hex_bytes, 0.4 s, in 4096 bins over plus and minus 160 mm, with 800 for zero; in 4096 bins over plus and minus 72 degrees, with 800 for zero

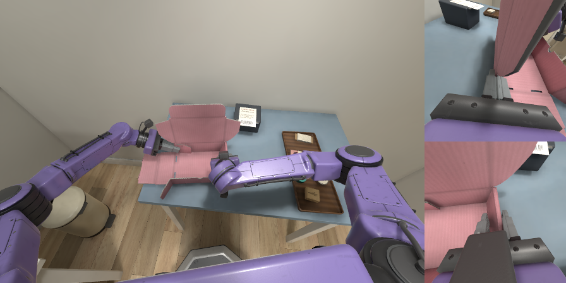R 52 591 363, 7 69 72, 99 -15 5, 31. L -148 598 416, 90 43 0, 0 0 -100, 5. Base. Head -8 53. Camera 634, 0 80 60, 100 0 0

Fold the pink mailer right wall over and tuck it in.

7FC83A80282980682ECFF800800800800800800FFF800800800800800
